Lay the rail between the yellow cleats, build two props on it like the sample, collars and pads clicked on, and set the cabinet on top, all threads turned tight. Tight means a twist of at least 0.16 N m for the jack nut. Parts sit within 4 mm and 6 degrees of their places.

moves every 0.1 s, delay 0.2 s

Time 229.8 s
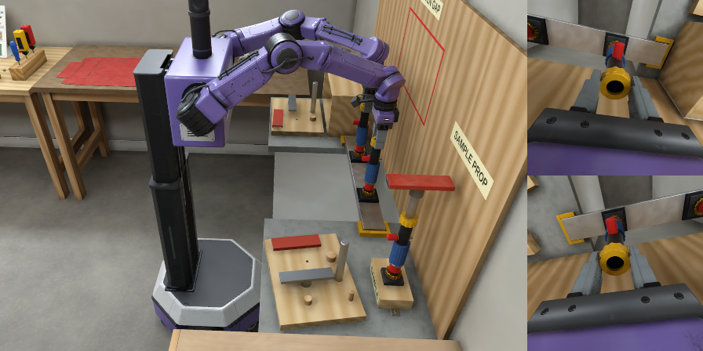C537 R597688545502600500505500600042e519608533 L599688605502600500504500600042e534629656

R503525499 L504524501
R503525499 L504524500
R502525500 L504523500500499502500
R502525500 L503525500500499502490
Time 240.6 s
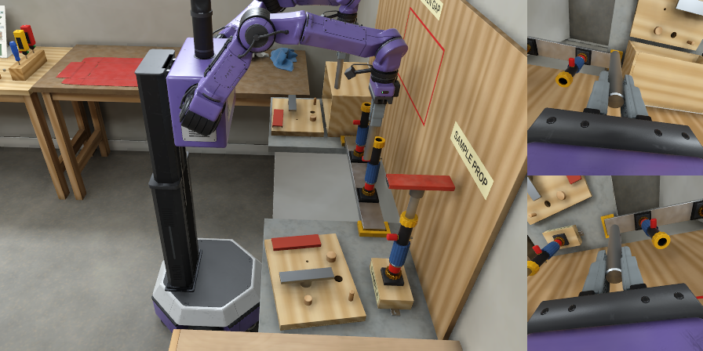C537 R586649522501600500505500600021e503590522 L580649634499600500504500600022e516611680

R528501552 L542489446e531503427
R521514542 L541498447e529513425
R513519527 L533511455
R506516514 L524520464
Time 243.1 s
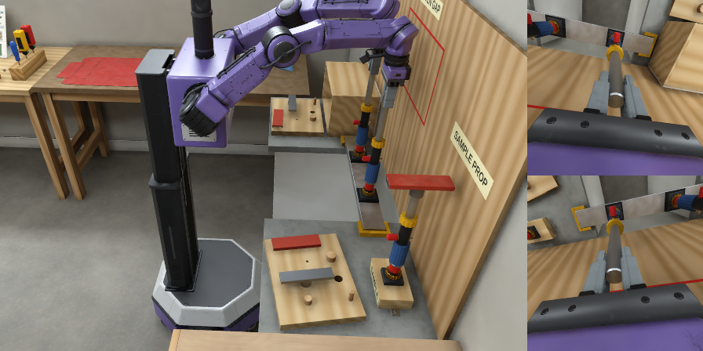C537 R598652545501600500505500600021e515602531 L600653605499600500504500600022e530615647

R499504500 L499502500
R499503500
hold
hold
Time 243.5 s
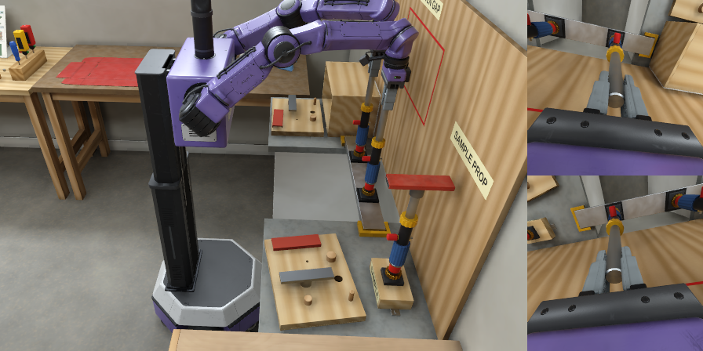C537 R598654545501600500505500600021e515602531 L600654605499600500504500600022e530615647

R499503500 L499503500
R499508500 L499508500
R499516500 L499516500
R499523500 L499523500
R500529501 L499529500e503512512
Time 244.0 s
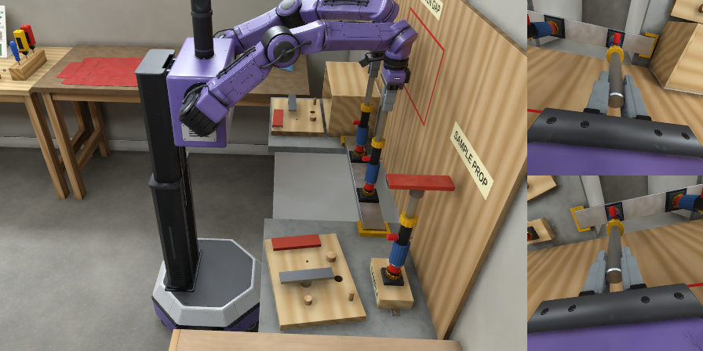C537 R598656545501600500505500600021e514602531 L600655605500600500504500600022e530616649

R500532501 L499532500
R500529501 L499529500
R500523500 L499523500
R499516500 L499516500
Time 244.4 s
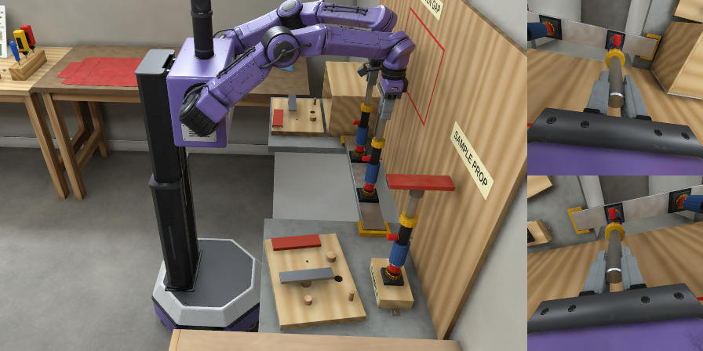C537 R598665545501600500505500600021e515603532 L600665605499600500504500600022e531619652

R499510500 L499510500
hold
R499502500500500500515 L500502500500500500514
hold
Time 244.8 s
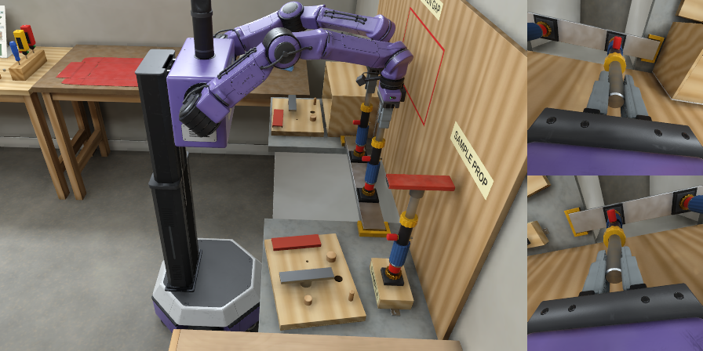C537 R598670545501600500505500600021e515604533 L600670605500600500504500600022e531621653

R500501500
hold
hold
hold
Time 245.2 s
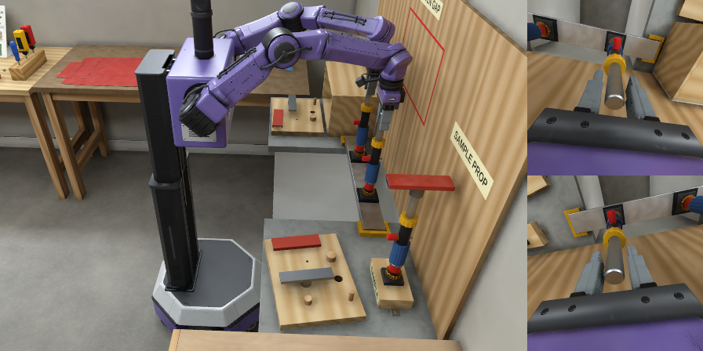C537 R598671545501600500505500600036e515604533 L600671605499600500504500600036e532621653

R500495500 L499495500
R500490500 L499489500
R500479500 L500477500
R498470499 L499468501
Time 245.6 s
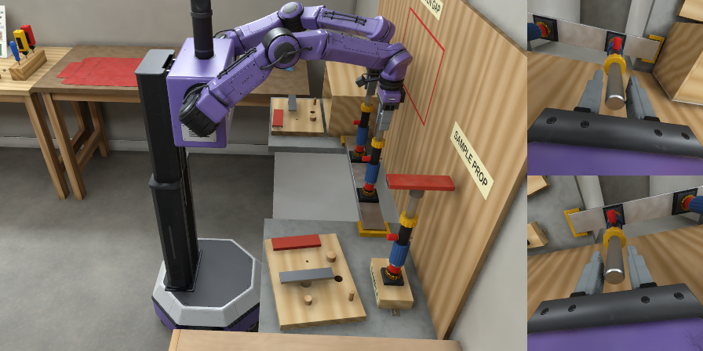C537 R598670545501600500505500600036e515604532 L600670605499600500504500600036e531620653

R494463493 L495459506500497500500
R488462485 L490456514500493500500e490482507
R478469471 L480463529500489500500e483481530
R470481458 L471474544500485500500e477481549
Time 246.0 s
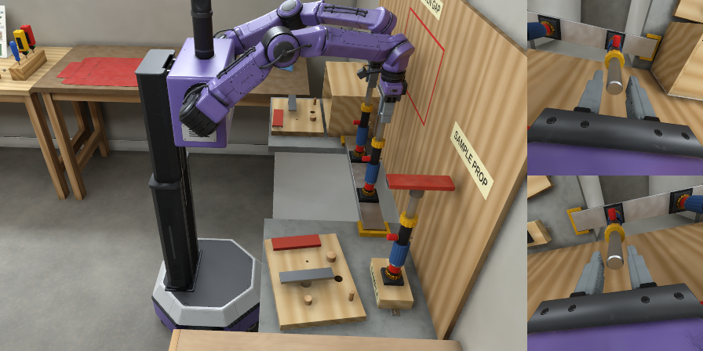C537 R598663545501600500505500600036e514602532 L600662605499600500503500600036e530617651

R465496449 L464491555500482500500e470485564
R463509445 L462505560500480500503e466492567
R464520444 L462517561500478501500e464501566
R465527445500499501504 L464525560500477501505e463507562
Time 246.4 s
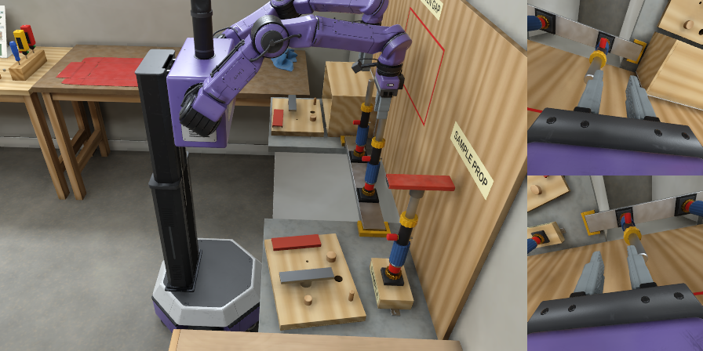C537 R590655533501600500505500600036e506593526 L592652617500600500489500599036e524611664

R467532445500498501500 L465531558500475501500e463513557
R468534446500497500500 L466535556500475501500e462516552
R468535447500497500500 L467537554500474501500e463521547
R468536448499497500503 L468537553500474501503e463525543
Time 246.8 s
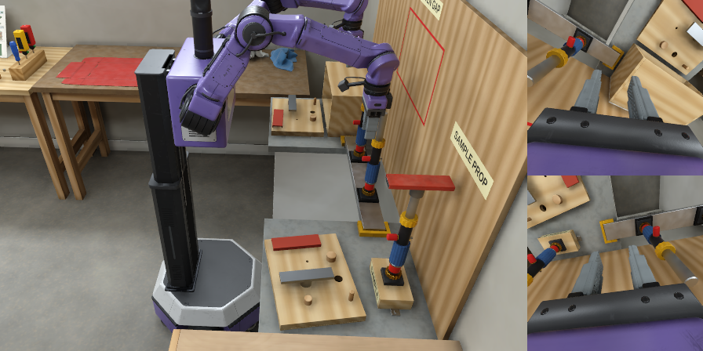C537 R577664513501600501504499600040e495585517 L580659639500600500461500592041e509613689

R468537448499497500500 L469538552500474501500
R468538449499496500500 L470539551500475501500
R468538449499496500500 L470540550500475501500
R468539449500496500504 L470540549501475501504
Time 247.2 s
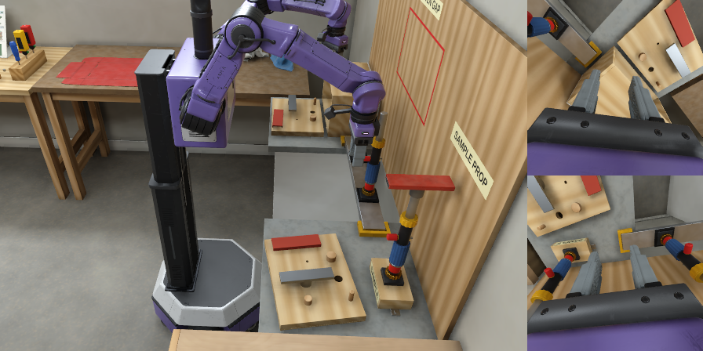C537 R567675496501600500500500600043e491584508 L570671656500600499437501577044e497622703

R468539449500496500500 L470541549501474501500
R468539450500496500500 L470542550501474500500
R468539450499496500500 L469543551500475500500
R468539451499497500505 L468543551500475500504
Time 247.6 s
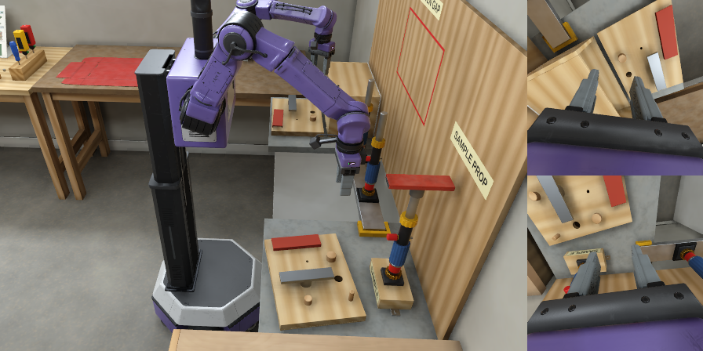C537 R558686482501600501496500600047e490585501 L561682670500600499420500560048e488631710

R468540452499497500500 L468544551501476501500e455564506
R468542453499497500500 L468546550501477501500e457559499
R469544453499497500500 L468548548501479501500e457552494
R470546456499497500500 L470550545501480501500e459545491
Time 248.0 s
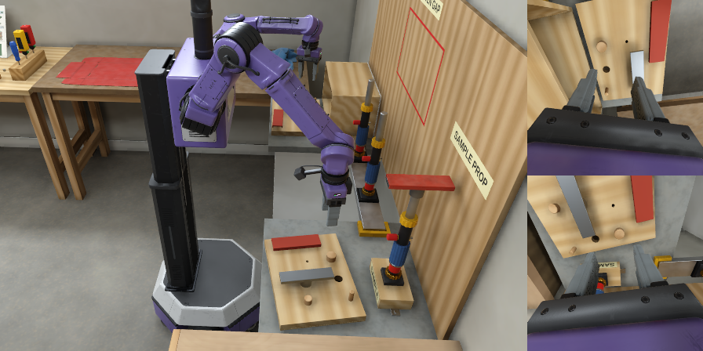C537 R546701464501600500492500600052e488590487 L551698688500600499405501532052e470656715

R475547464 L474551538501483501500e466538489
R481545474 L480550529501486501500e475531489
R489536485 L488541518501490500500e484520492
R495525492 L494529509e492512495
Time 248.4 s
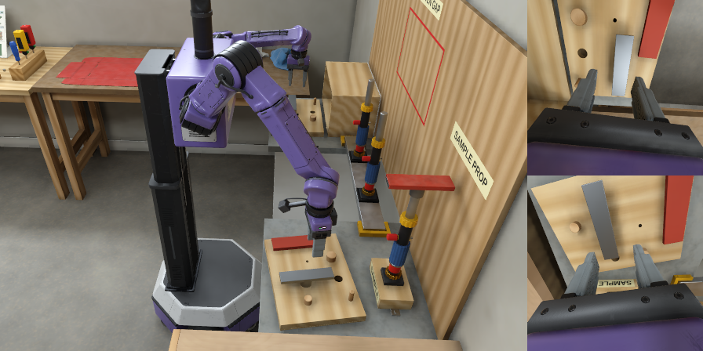C537 R537715451501600500489500599052e489598477 L542713702500600499401500511052e458670712

R499513497 L498516503e497505498
Le499502499
hold
R500500500
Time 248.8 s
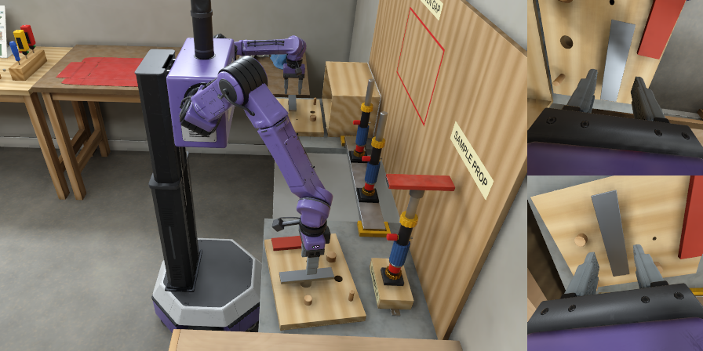C537 R535723448501600500488500599052e491602475 L540722705500600500400500505052e456673711

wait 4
L501500500
hold
hold
hold
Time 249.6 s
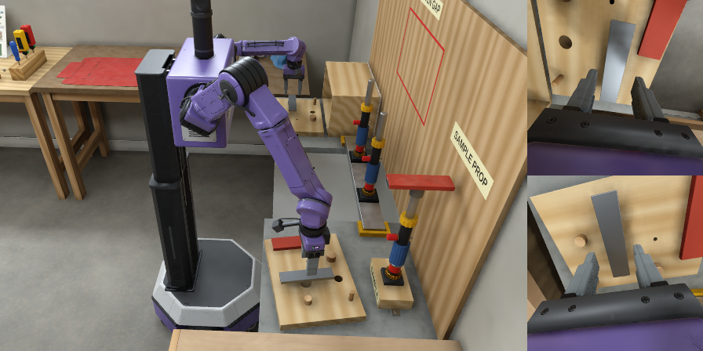C537 R535724448501600499488501599052e491602474 L540723705500600500400500505052e456673711

hold
R499504500 L500504500
R499509500 L500509501
R499520500500499500500 L500520501
R500528499 L501529501e501508497
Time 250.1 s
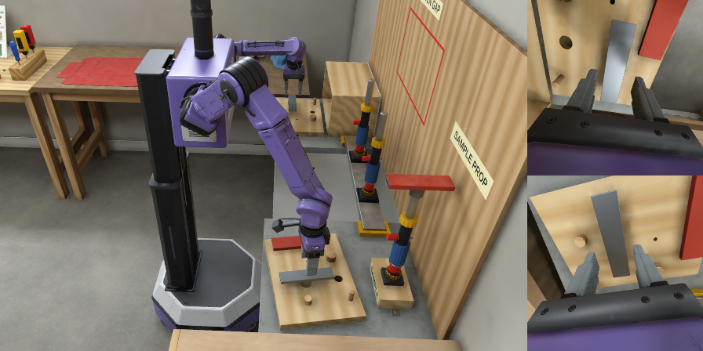C537 R535724448501600499488501599052e492602474 L540724705500600500400500505052e456673711

R500531499 L500533500e501510496
R500529499 L500530500e501510496
R500522500 L500523500500500500500e500507497
R500514500 L500515500e501505498
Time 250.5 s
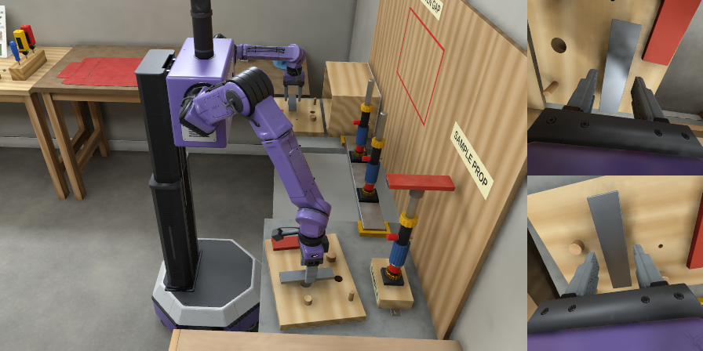C537 R535733448501600499488501599052e495607472 L540732705500600500400500505052e456674710

R500507500
L499504500
hold
R500500500500500500460 L500501500500500500460
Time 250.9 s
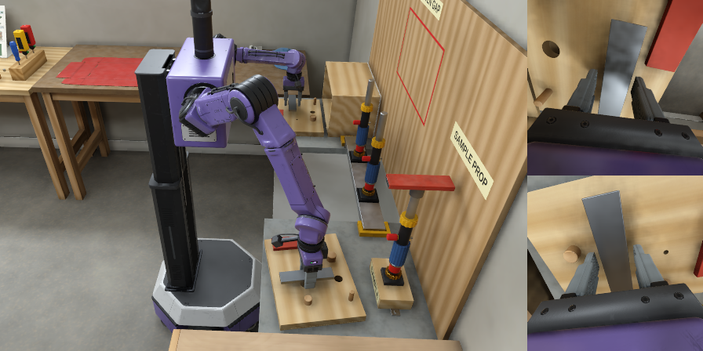C537 R535737448501600499488501599052e497611471 L540737705500600500400500505052e456676710

R500500500500500500460 L500500500500500500460
R500500500500500500465 L500500500500500500465
hold
hold
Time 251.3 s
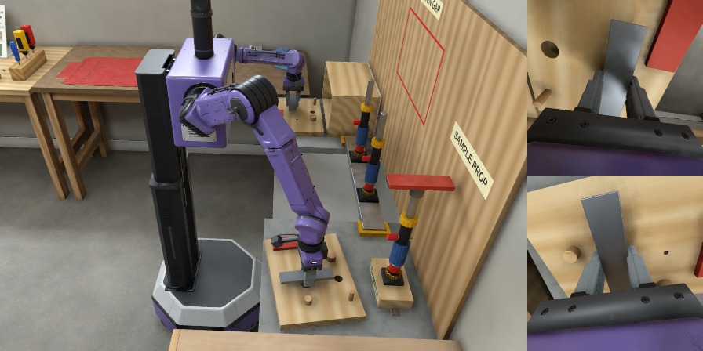C537 R535738448501600499488501599035e497611471 L540737705500600500400500505036e456676710

hold
R500496500 L500495500
R500490501 L501489500
R502478504 L502476498500503500500
R505467510 L504464494500506500500e505488505
R512457520 L510452486500510500500e512482508
R518452531 L517445477500513500500e521474511
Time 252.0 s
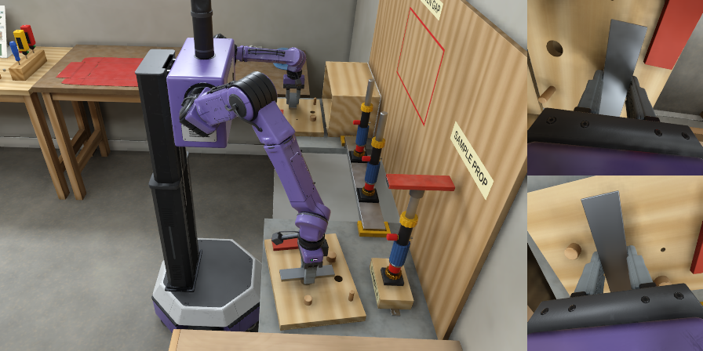C537 R536732449502600499488501599035e496607473 L540732705500600500400500507036e457674710

R524450538500501500500 L523444468500516500500
R527451543 L527446461500518500500
R528452545501502500500 L529449457500520500500
R529453546501503500500 L529451454500521500500
